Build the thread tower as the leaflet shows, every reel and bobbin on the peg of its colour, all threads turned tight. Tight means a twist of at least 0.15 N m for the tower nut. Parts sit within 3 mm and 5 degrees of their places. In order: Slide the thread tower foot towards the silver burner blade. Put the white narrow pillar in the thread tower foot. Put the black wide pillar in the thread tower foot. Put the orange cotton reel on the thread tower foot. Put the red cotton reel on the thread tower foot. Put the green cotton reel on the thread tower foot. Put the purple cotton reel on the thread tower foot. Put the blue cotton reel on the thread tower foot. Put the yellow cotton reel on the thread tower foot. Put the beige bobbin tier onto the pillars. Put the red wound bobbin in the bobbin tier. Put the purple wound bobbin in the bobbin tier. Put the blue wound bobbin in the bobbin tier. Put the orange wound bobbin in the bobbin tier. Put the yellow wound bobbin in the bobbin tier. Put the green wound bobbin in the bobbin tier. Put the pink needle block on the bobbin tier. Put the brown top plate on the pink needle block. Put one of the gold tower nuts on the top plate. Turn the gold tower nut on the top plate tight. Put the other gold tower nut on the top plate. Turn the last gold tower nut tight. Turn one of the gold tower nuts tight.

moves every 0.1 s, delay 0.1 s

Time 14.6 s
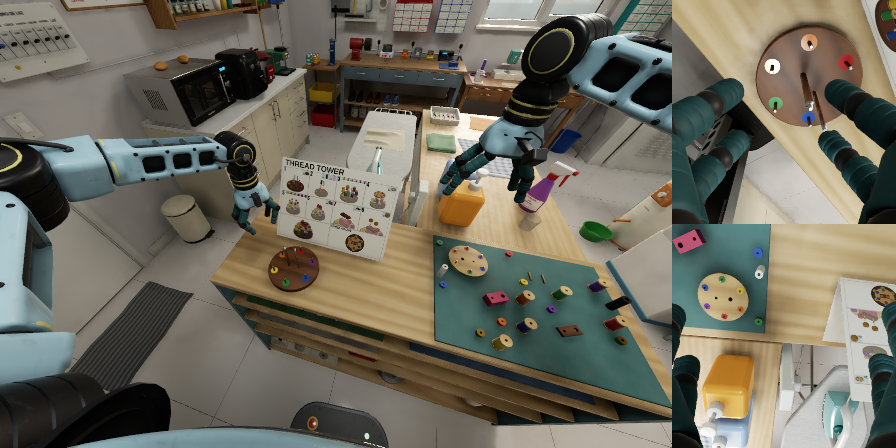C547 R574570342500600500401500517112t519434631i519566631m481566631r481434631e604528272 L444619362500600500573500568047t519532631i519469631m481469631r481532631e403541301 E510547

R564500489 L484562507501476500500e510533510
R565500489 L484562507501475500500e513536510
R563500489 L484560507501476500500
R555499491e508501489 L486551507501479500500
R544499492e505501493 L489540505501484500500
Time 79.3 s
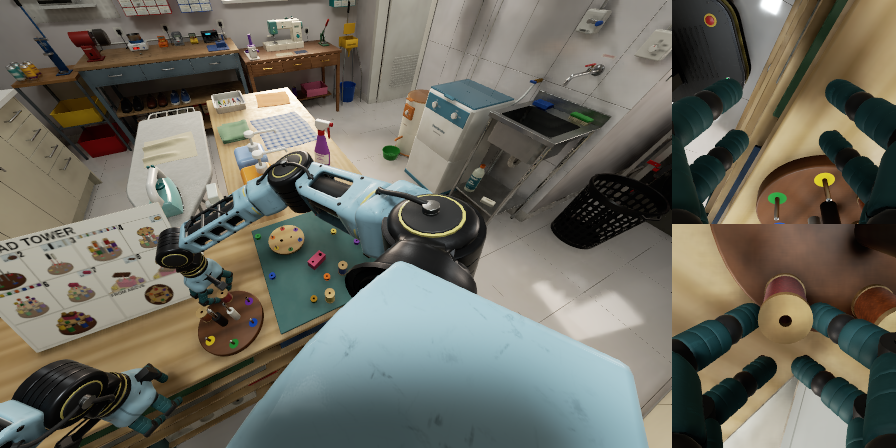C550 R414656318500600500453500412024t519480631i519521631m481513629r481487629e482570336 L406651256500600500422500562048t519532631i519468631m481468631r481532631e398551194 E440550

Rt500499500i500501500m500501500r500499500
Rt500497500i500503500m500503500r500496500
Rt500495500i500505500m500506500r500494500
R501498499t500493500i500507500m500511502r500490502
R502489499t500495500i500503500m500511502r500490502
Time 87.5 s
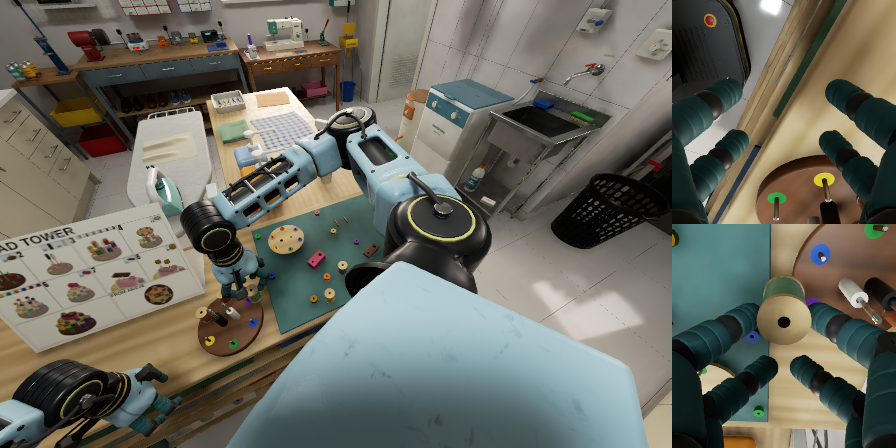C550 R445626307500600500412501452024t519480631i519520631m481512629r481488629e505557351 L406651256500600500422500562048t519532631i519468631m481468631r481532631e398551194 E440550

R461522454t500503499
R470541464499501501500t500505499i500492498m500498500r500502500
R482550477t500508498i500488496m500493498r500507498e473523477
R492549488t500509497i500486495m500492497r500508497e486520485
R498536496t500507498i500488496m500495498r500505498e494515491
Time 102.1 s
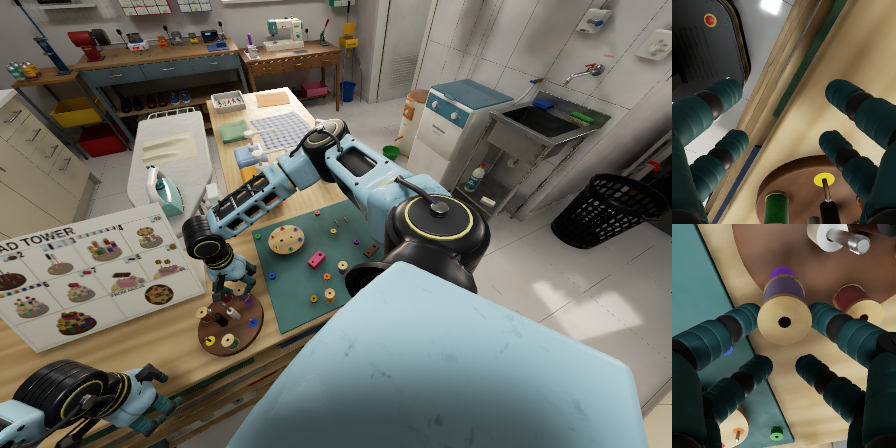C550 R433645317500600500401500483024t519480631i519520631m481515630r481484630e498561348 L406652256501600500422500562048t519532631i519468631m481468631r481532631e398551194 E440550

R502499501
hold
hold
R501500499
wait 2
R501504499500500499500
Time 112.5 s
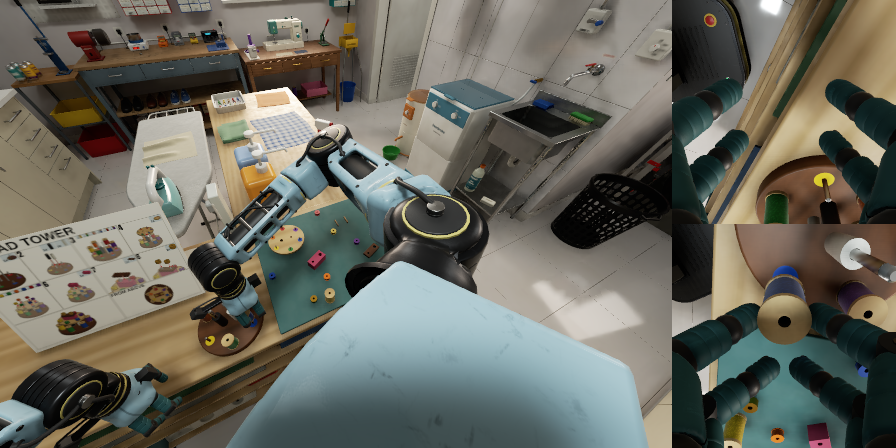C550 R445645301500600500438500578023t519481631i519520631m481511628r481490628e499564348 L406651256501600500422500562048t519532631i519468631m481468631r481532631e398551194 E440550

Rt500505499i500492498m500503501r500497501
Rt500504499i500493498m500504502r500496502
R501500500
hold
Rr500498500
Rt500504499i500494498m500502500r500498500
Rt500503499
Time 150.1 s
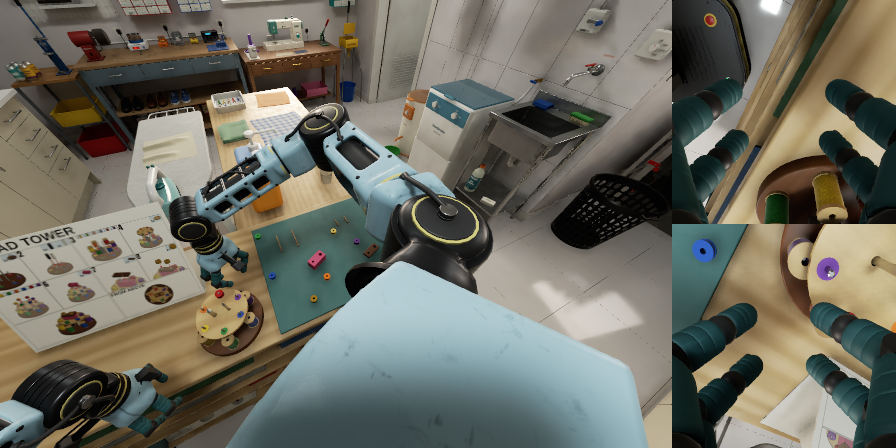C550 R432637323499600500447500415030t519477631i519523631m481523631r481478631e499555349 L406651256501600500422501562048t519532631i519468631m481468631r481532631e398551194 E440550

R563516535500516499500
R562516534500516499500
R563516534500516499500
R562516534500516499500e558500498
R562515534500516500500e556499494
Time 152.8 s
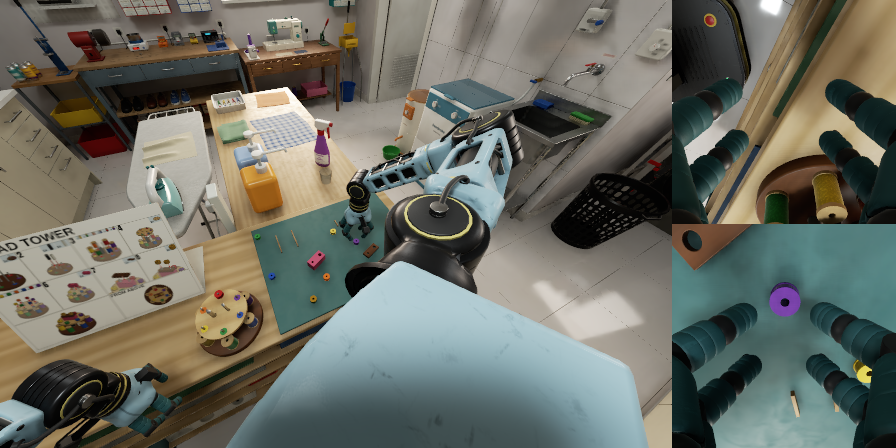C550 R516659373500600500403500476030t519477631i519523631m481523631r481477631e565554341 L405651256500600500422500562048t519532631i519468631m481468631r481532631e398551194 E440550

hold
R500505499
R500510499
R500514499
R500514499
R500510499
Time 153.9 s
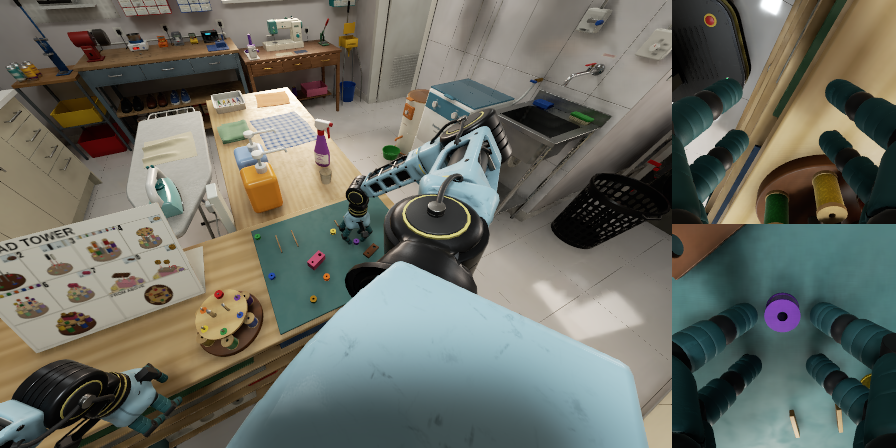C550 R516665373500600500403500476029t519478631i519523631m481522631r481477631e562555344 L405651256500600500422500562048t519532631i519468631m481468631r481532631e398551194 E440550

Rt500505500i500496500m500496500r500504500
Rt500504500i500496500m500496500r500504500
Rt500499500i500501500r500504500
Rt500501500i500498500m500499500r500501500
Rt500505498i500493497m500496498r500505498
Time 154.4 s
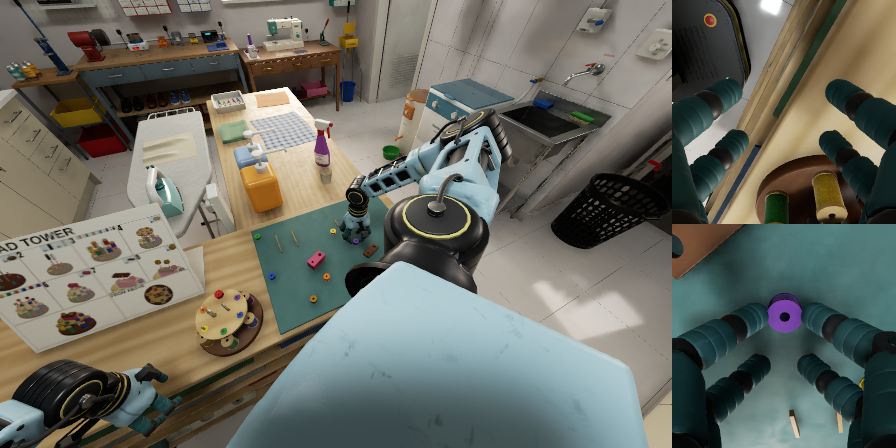C550 R516664373500600500403500476020t519483631i519518631m481516631r481484631e562555344 L405651256500600500422500562048t519532631i519468631m481468631r481532631e398551194 E440550

Rt500509497i500487496m500491497r500509496
Rt500509497i500486495m500490496r500511496
Rt500509497m500492497
hold
Rt500506498i500491497m500501501r500498501
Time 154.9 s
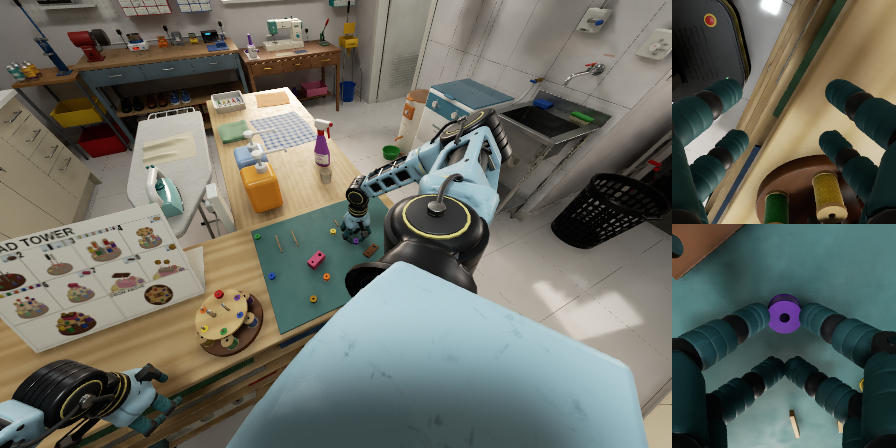C550 R516665373500600500403500476016t519485631i519517631m481507627r481493627e562555344 L405651256500600500422500562048t519532631i519468631m481468631r481532631e398551194 E440550

Rt500504499i500494498m500505502r500495502
hold
hold
R498491497t500504499
R492483493
R478477483
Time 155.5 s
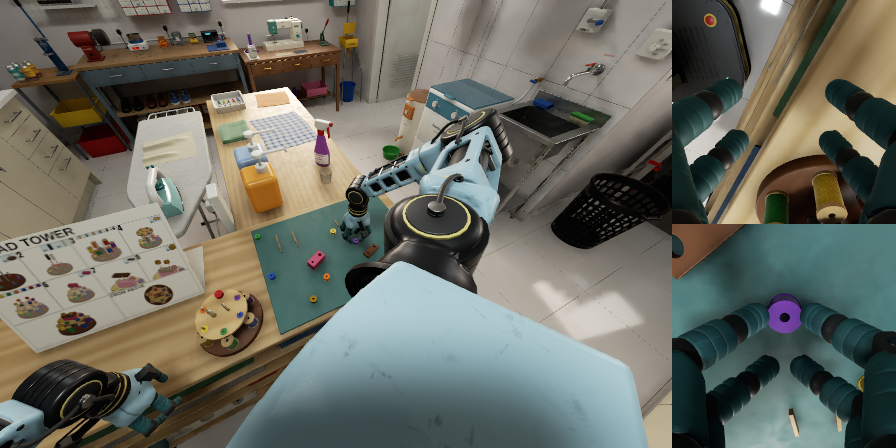C550 R515663373500600500403500476017t519484631i519517631m481512629r481489629e562555343 L405651256500600500422501562048t519532631i519468631m481468631r481532631e398551194 E440550

R464476474
R453477467t500505499i500492498m500499500r500501500
R448480464500501500500t500506498i500491497m500497499r500502499
R446482462t500507498i500489497m500496499r500504499
R445483462t500505498i500491497m500499499r500501499
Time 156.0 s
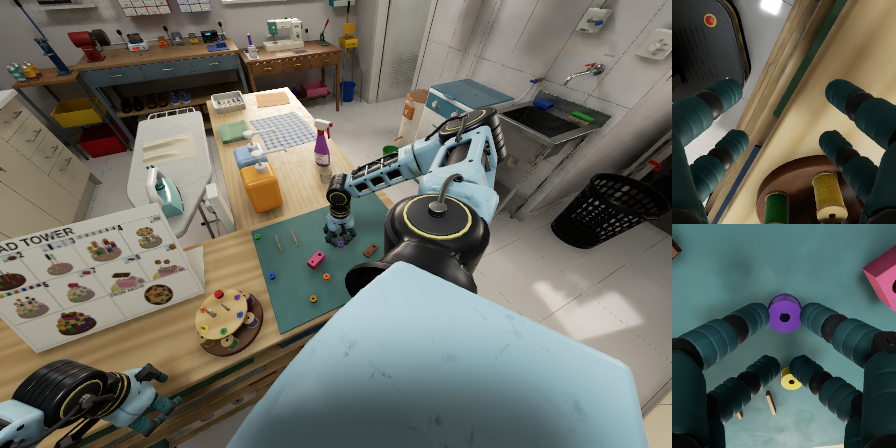C550 R499655362500600500403500476017t519484631i519517631m481511629r481490629e560555345 L405651256500600500422500562048t519532631i519468631m481468631r481532631e398551194 E440550

R446483461i500493498m500501501r500499501
R446483461t500504499m500503501r500497501
R446483461
R446484461499501500500e450500515
R445484461e445501512
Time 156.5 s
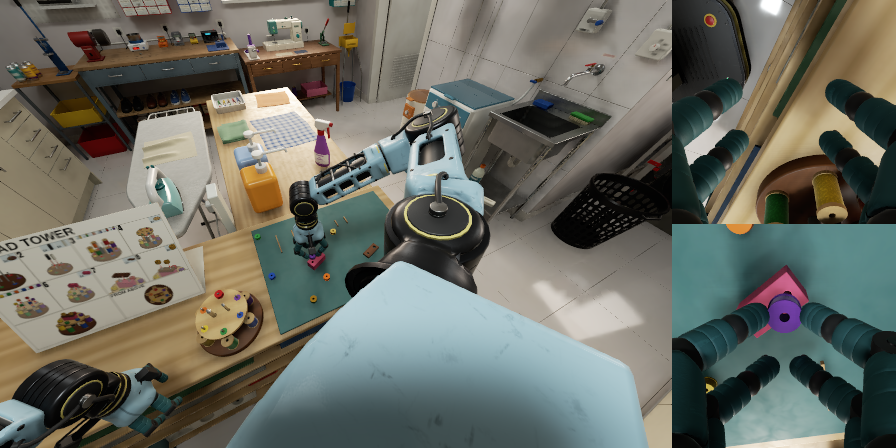C550 R477648347500600500403500477017t519484631i519517631m481512629r481489629e546556351 L405651256500600500422500562048t519532631i519468631m481468631r481532631e398551194 E440550

R446484462t500505498m500499500e443499509
R446483462t500506498i500491497m500498499r500502499
R446483461t500504499i500493498m500501500r500499500
R446483461500501501500m500501500
R446484461
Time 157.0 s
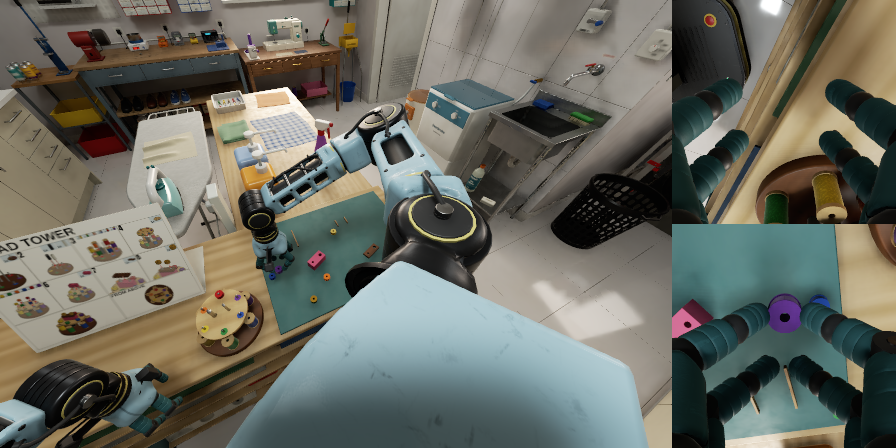C550 R455642331501600500403501477017t519484631i519517631m481511629r481489629e524557354 L406652256500600500422500562048t519532631i519468631m481468631r481532631e398551194 E440550

R446487461t500505498m500499500r500501500e440500488
R447490462i500491497m500498499r500502499e442501484
R457497468t500507498i500490497m500497499r500504499e450501483
R469503476t500507498i500489496m500496499r500504499e465504486
R483505486t500508497i500487495m500496498r500505498
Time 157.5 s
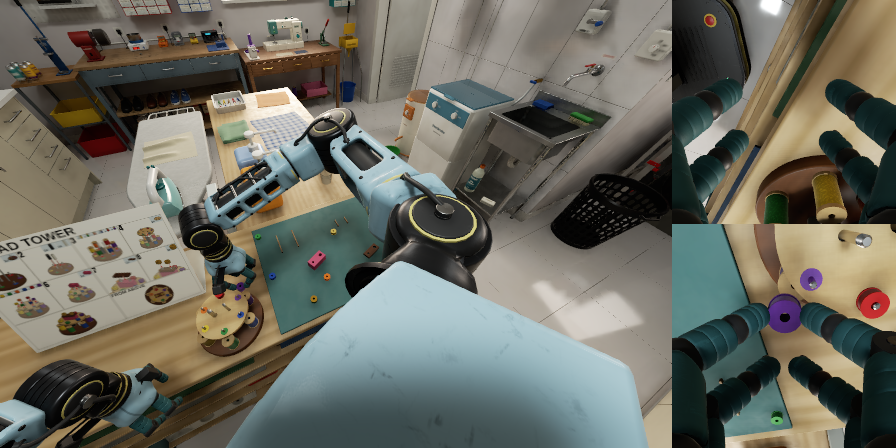C550 R434638317501600500402501478016t519484631i519517631m481510628r481490628e500557350 L406652256500600500422500562048t519532631i519468631m481468631r481532631e399551194 E440550

Rt500508497i500486495m500495498r500504498
Rt500506498i500490497m500501500r500499500
Rt500503499i500493498m500505502r500495502
hold
hold
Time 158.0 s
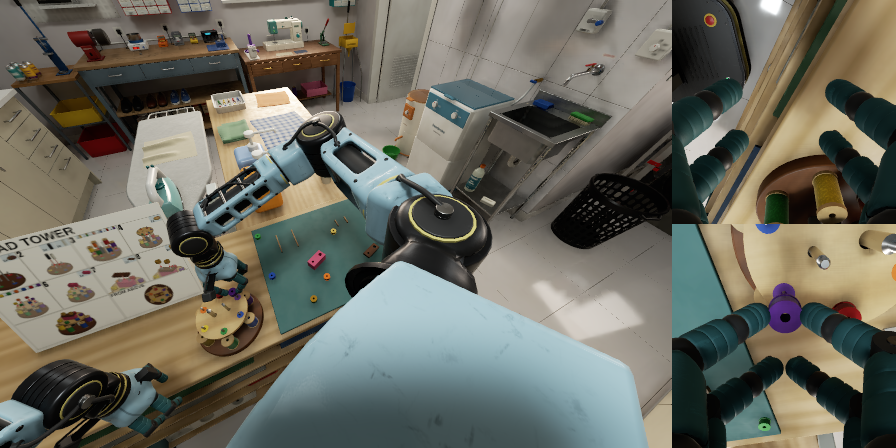C550 R431639314500600500402500478017t519484631i519517631m481510628r481491628e495558347 L406651256500600500422500562048t519532631i519468631m481468631r481532631e398551194 E440550

hold
hold
R501500500
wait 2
R502504500
R502508500
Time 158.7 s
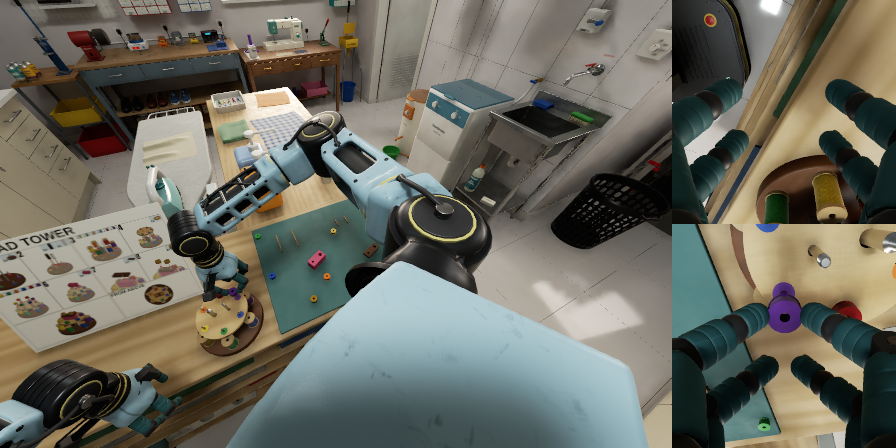C550 R431639315500600500402500478017t519484631i519517631m481512629r481488629e495558347 L406651256500600500422500562048t519532631i519468631m481468631r481532631e398551194 E440550

R502512499
R502513499
R502514499
R501513500
R501509499
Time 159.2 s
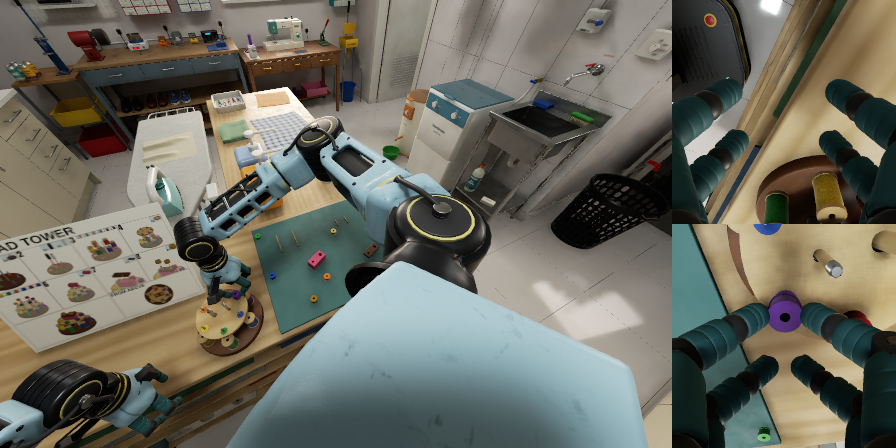C550 R431644315500600500402500478017t519484631i519517631m481512629r481488629e495560347 L406651256500600500422500562048t519532631i519468631m481468631r481532631e398551194 E440550

hold
hold
R501500500
hold
hold
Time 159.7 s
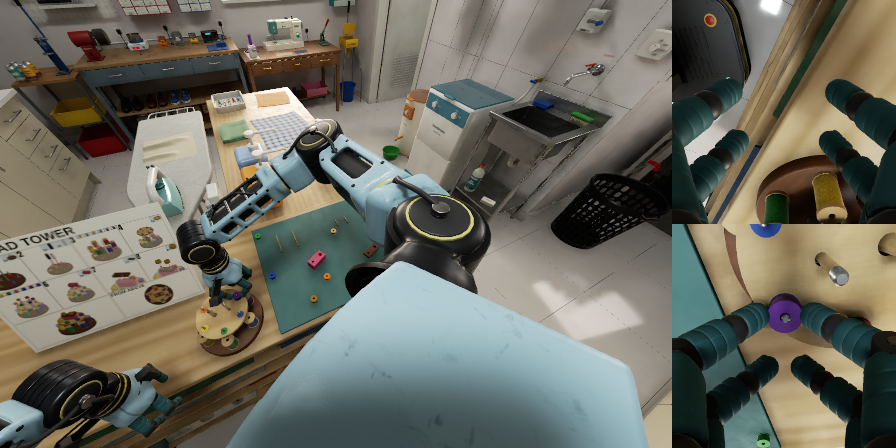C550 R431646315500600500402500478017t519484631i519517631m481512629r481488629e495561347 L406651256500600500422500562048t519532631i519468631m481468631r481532631e398551194 E440550

Rt500502499i500496499
Rt500501500i500501500
Rt500498500i500502500m500502500r500498500
Rt500496500i500504500m500505500r500495500
Rt500493500i500506500m500507501r500492501
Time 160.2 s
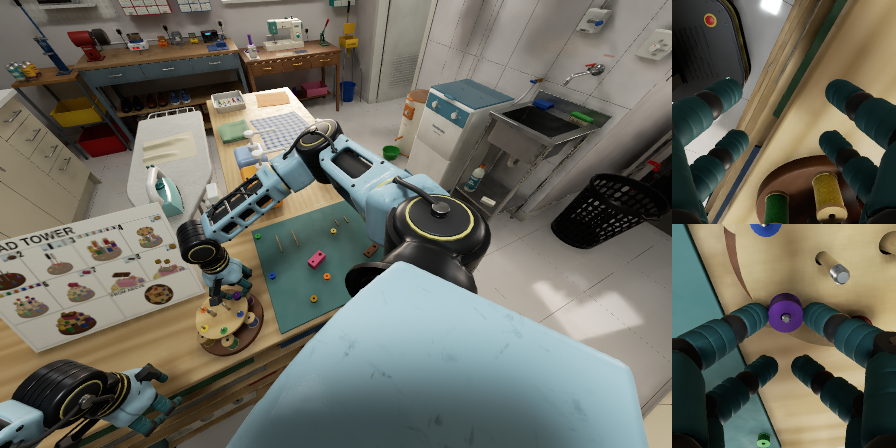C550 R431646315500600500402500478020t519483631i519519631m481513629r481488629e495561347 L406651256500600500422500562048t519532631i519468631m481468631r481532631e398551194 E440550

R501498499i500505500m500508501r500492501
R501491499t500497500i500502500m500506501r500493501
R502483500501501500500m500504501
R506476506501504500500m500503501r500497501
R511475514500508500500
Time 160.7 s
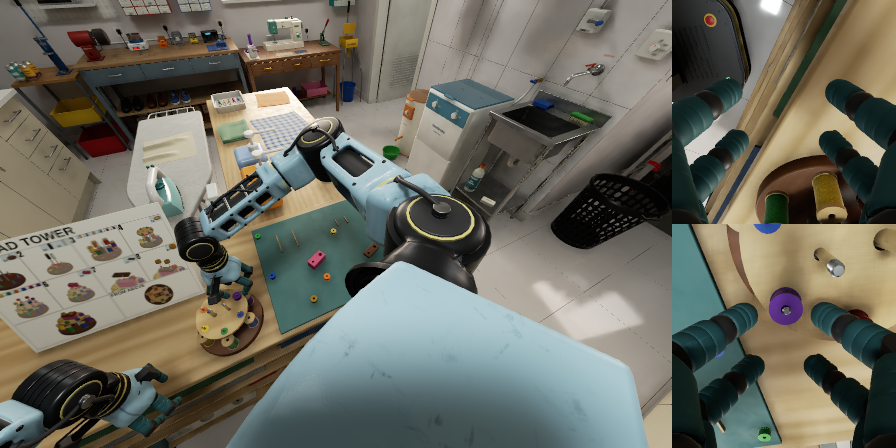C550 R432643315500600500402500479030t519477631i519524632m481521630r481478630e495560347 L406651256501600500422501562048t519532631i519468631m481468631r481532631e399551194 E440550

R518489525500513500500
R524507533500517500500
R528524538500519500500e529505509
R529533540500520500500e527507507
R528538539500520500500
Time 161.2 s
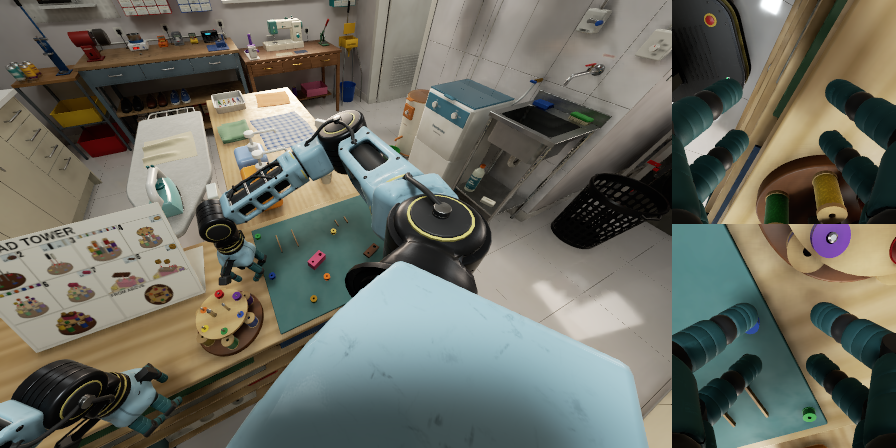C550 R439643327500600500400500499030t519477631i519523632m481523631r481477631e505559351 L406651256500600500422500562048t519532631i519468631m481468631r481532631e398551194 E440550

R526540535501518500500
R520535526501514500500
R513528517501509500500
R507517508
hold
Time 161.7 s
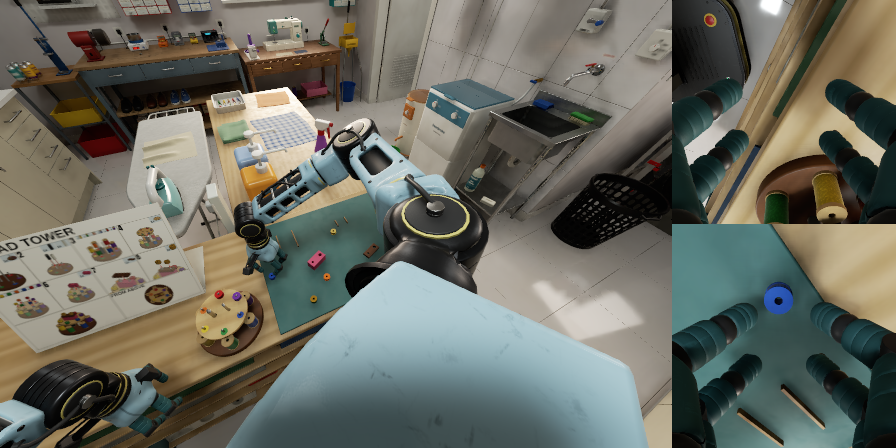C550 R447658339500600500402500520030t519477631i519523632m481523631r481477631e512563352 L406651256500600500422500562048t519532631i519468631m481468631r481532631e398551194 E440550

hold
hold
hold
R502505498
R502510497
R502515497
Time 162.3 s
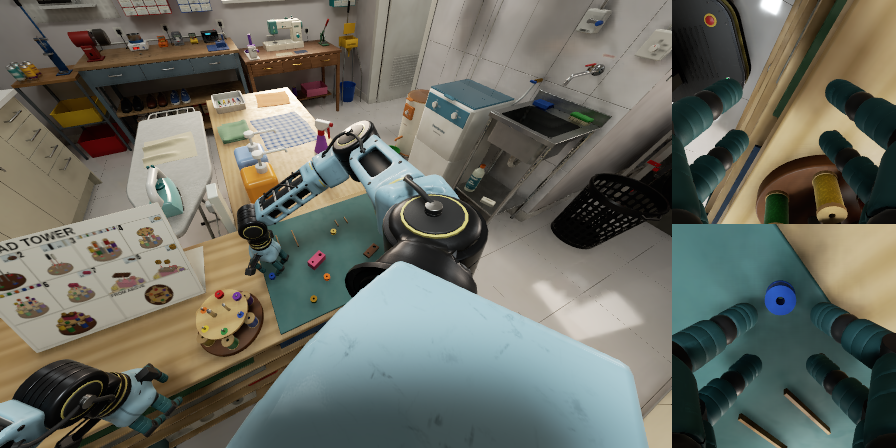C550 R448660339500600500402500521030t519477631i519523632m481523631r481477631e512564352 L406651256500600500422500562048t519532631i519468631m481468631r481532631e398551194 E440550

R501515497
R501511498499500500500
hold
hold
Rt500505500i500494500m500495500r500505500
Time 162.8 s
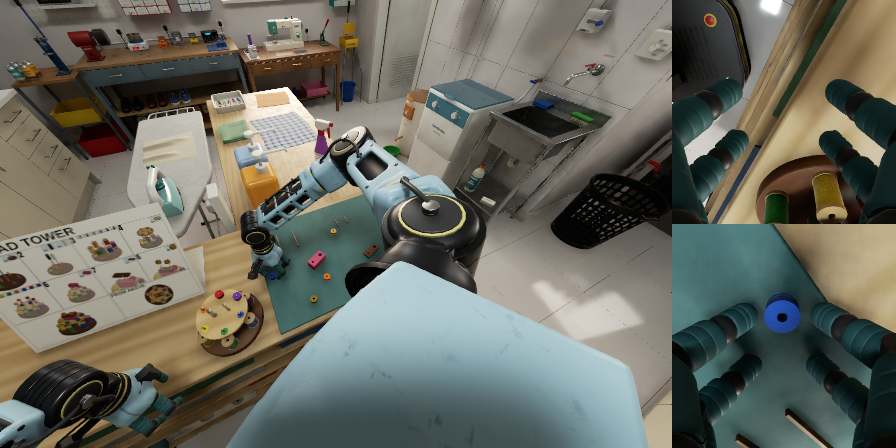C550 R448665339500600500402500521030t519477631i519523632m481523631r481477631e511567351 L406652256500600500422500562048t519532631i519468631m481468631r481532631e398551194 E440550

hold
Rt500505500i500494500m500495500r500505500
R501499499t500505500i500494500m500495500r500505500
Rt500501499i500497499m500498499r500502499
Rt500504498i500492497m500494498r500507498
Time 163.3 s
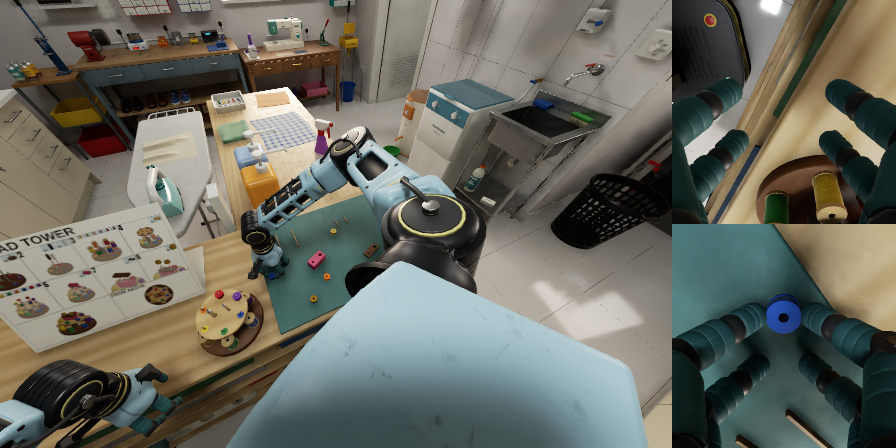C550 R448665339500600499402500521018t519483631i519517632m481517631r481483631e511567351 L406651256500600500422500562048t519532631i519468631m481468631r481532631e398551194 E440550

Rt500507497i500487495m500490496r500510496
Rt500509497i500487495m500489496r500511496
hold
Ri500487495
hold
hold
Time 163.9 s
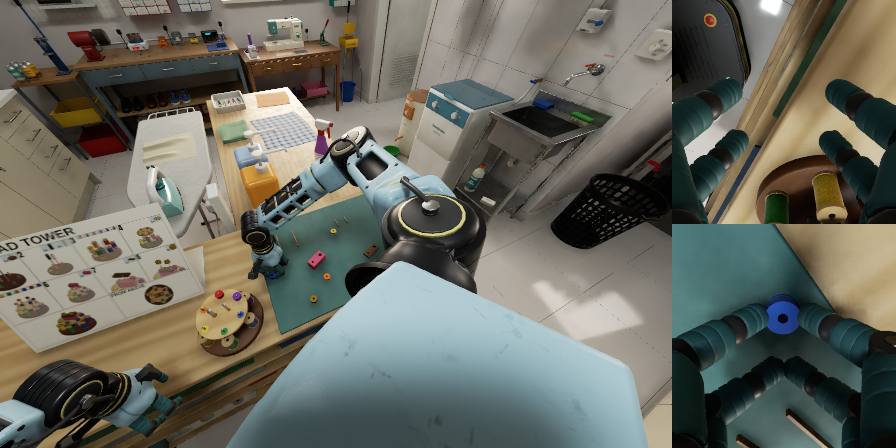C550 R448665339500600500402500521015t519484630i519515631m481507627r481493627e511567351 L406651256500600500422500562048t519532631i519468631m481468631r481532631e398551194 E440550

R501490498
R500479497501501500500
R499463490501505500500e504485504
R496452480500511500500e503481504
R494450467500518500500e499481503
R491454455500524500500
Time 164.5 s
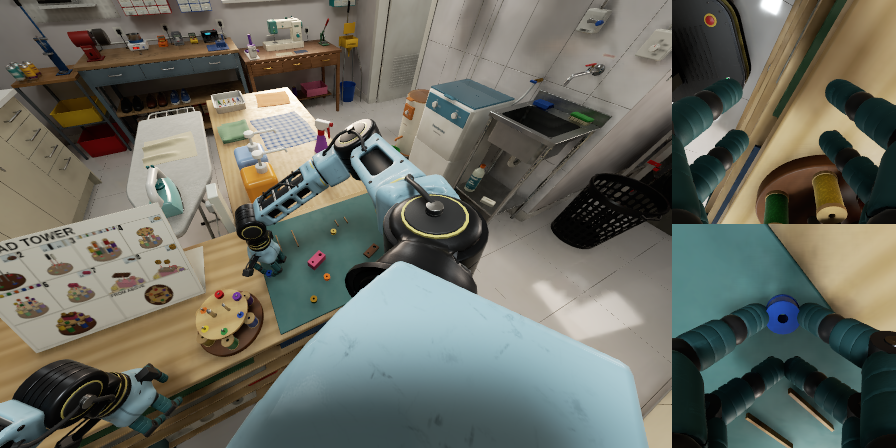C550 R448655336500600500403500525015t519484630i519515631m481507627r481493627e513563352 L406651256500600500422501562048t519532631i519468631m481468631r481532631e398551194 E440550

R489463446500529500500
R488470441500532499500
R487477438499533499500
R488483439499533500500
R491493449499527500500e468504488
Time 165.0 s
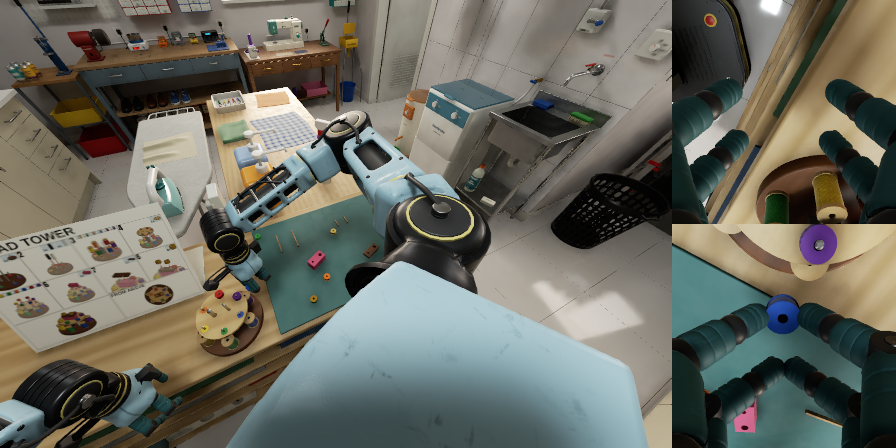C550 R443640316500600500420500561015t519484630i519515631m481507627r481493627e506559351 L406651256500600500422501562048t519532631i519468631m481468631r481532631e398551194 E440550

R494501464500520500500
R497504479500511500500
hold
hold
hold
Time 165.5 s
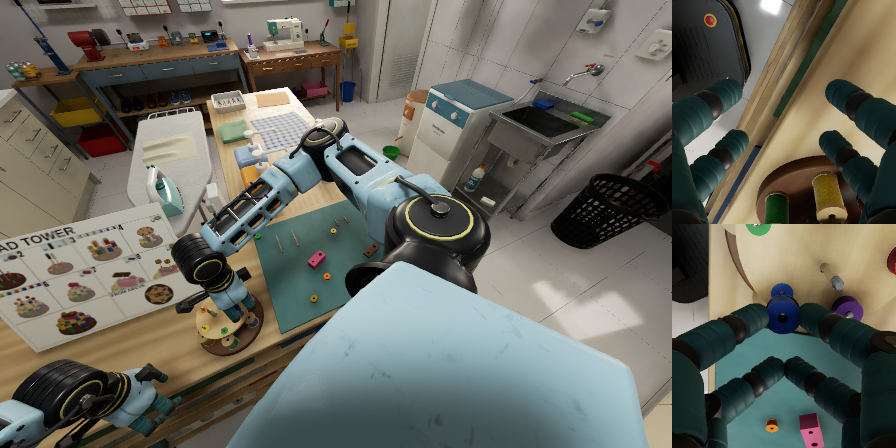C550 R441639302500600500439500580015t519484630i519515631m481507627r481493627e497561348 L406651256500600500422500562048t519532631i519468631m481468631r481532631e399551194 E440550

hold
R501505500
R501510500499500501500
R501513500
R501513500
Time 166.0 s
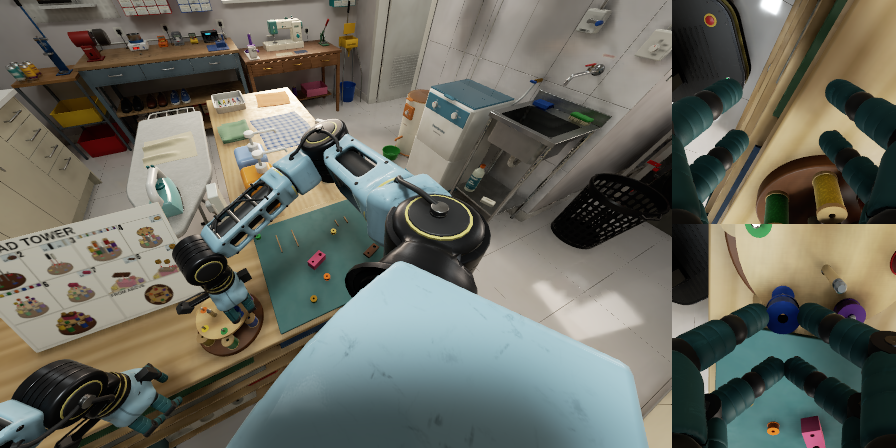C550 R440640301500600500440500580015t519484630i519515631m481507627r481493627e497562348 L406651256500600500422500562048t519532631i519468631m481468631r481532631e398551194 E440550

R501514500
R501513499
R501509499
R501505499
R501502499501500500500
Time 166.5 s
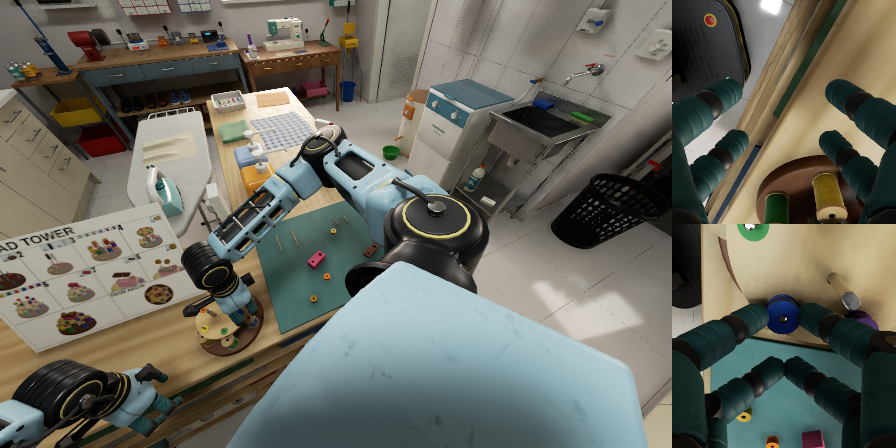C550 R441646302500600499440500580015t519484630i519515631m481507627r481493627e497564347 L406651256500600500422500562048t519532631i519468631m481468631r481532631e398551194 E440550

R501500499
hold
hold
hold
Rt500504499i500493498m500499500r500501500
Rt500501500i500501500m500499500r500499500
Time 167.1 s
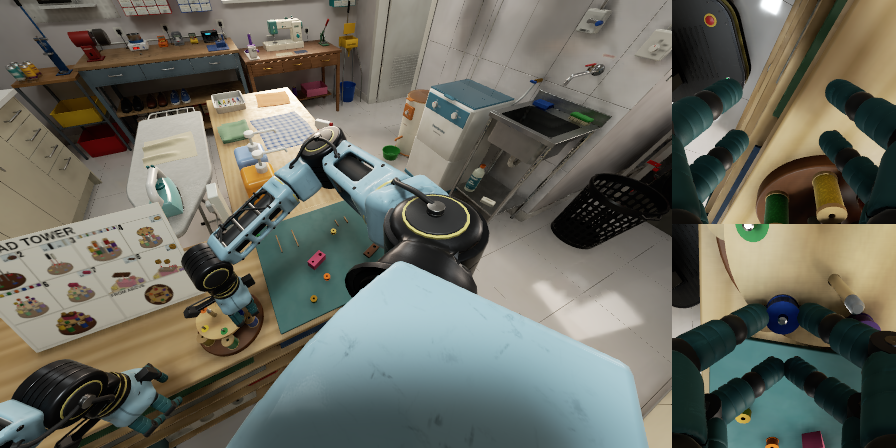C550 R441646302500600500440500580015t519484630i519515631m481507627r481493627e496564347 L406651256500600500422500562048t519532631i519468631m481468631r481532631e398551194 E440550

Rt500498500i500502500m500502500r500498500
Rt500496500i500504500m500504500r500496500
Rt500493500i500506500m500510501r500491501
R501498500m500511503r500489503
R501490499t500498501m500511503r500490503
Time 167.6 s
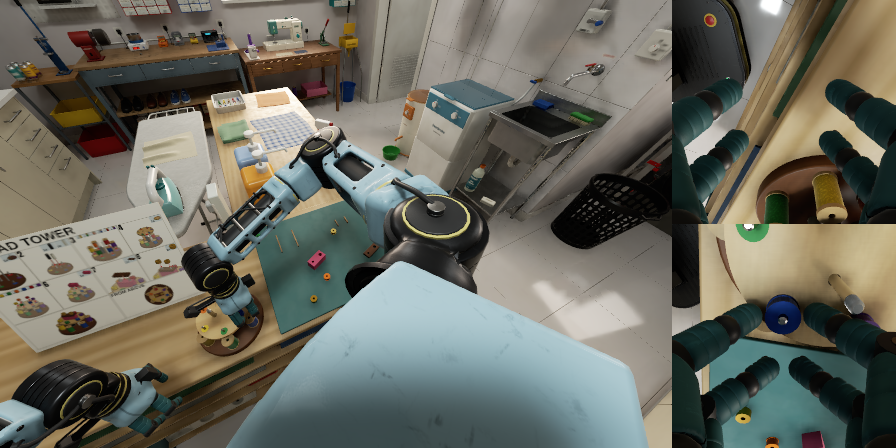C550 R441646302500600500440500580026t519478631i519520631m481513628r481487628e496564347 L406651256500600500422500562048t519532631i519468631m481468631r481532631e398551194 E440550

R503480501r500492502
R513474507500501500500m500505501
R525474515
R539486523500502500500e543488516
R550502529t500499500e553492515
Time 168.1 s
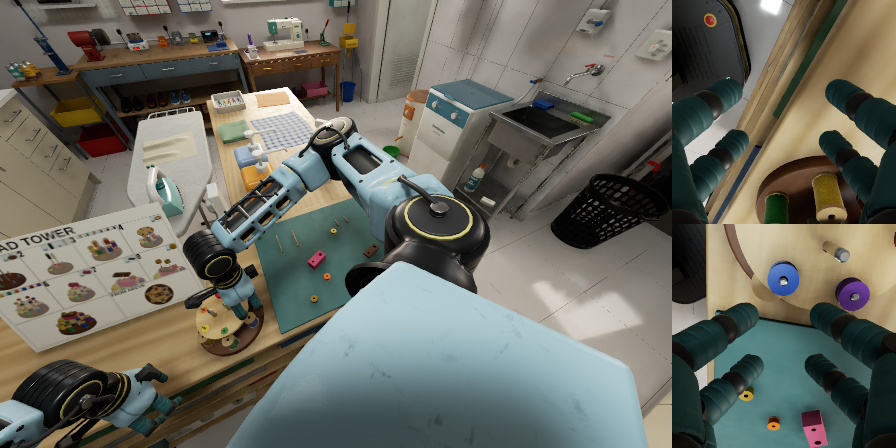C550 R445638305499600500440500580029t519478632i519523631m481522631r481478631e501561350 L406651256501600500422501562048t519532631i519468631m481468631r481532631e399551194 E440550

R555515532500502499500
R556522533500502499500
R555524533500503499500
R555525533
R555525533500502500500
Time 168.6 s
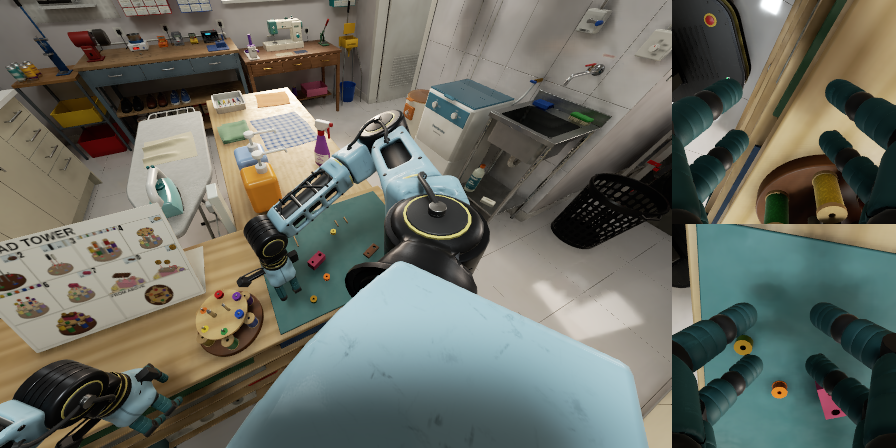C550 R466645318499600499443500582030t519477632i519523631m481522631r481478631e525560354 L406652256500600500422500562048t519532631i519468631m481468631r481532631e398551194 E440550

R556526533500502500500
R556526533501502500500
R554525532501503499500
R545520526
R535515519
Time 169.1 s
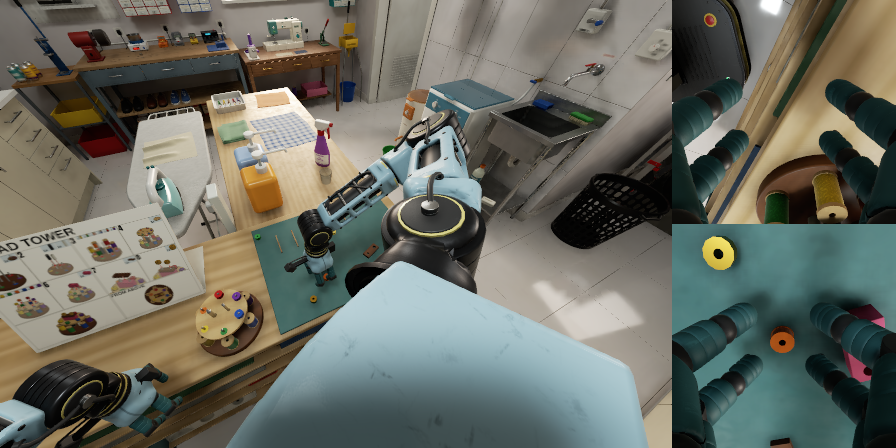C550 R488656332499600499446500584030t519477632i519523631m481522631r481478631e548558350 L405652256500600500422500562048t519532631i519468631m481468631r481532631e398551194 E440550

R521509511
R510504505
hold
hold
hold
hold
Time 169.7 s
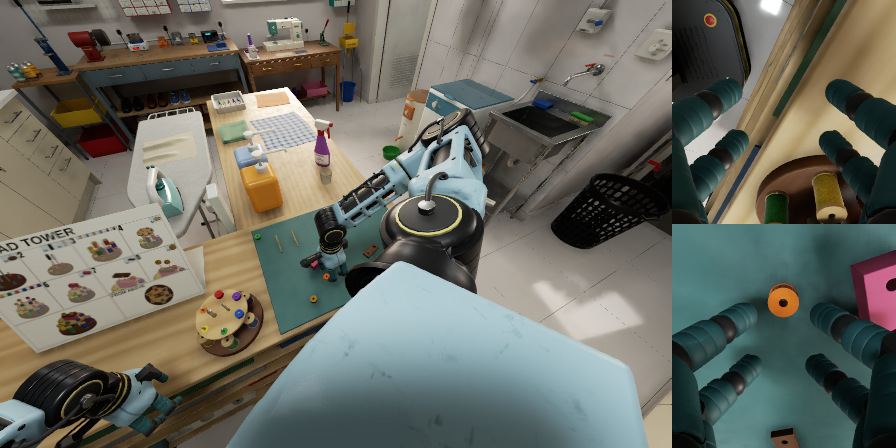C550 R495659336500600500446500584030t519477632i519523631m481522631r481478631e554557348 L405652256500600500422500562048t519532631i519468631m481468631r481532631e398551194 E440550

hold
R500499498
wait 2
R500505498
R500510498
R500514498
R500514498
R500510498
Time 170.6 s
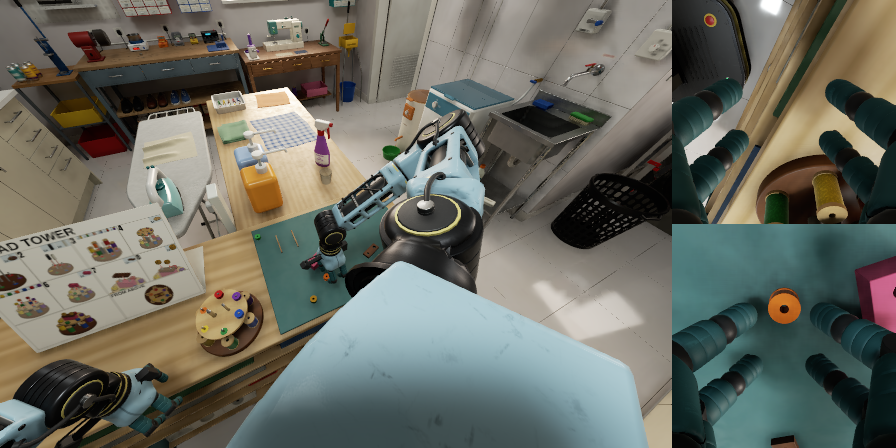C550 R495662336500600500446500584030t519477632i519523631m481522631r481478631e552558348 L405652256500600500422500562048t519532631i519468631m481468631r481532631e398551194 E440550

hold
hold
Rt500506500i500495500m500496501r500504501
hold
Rt500506499i500495500m500496500r500504500
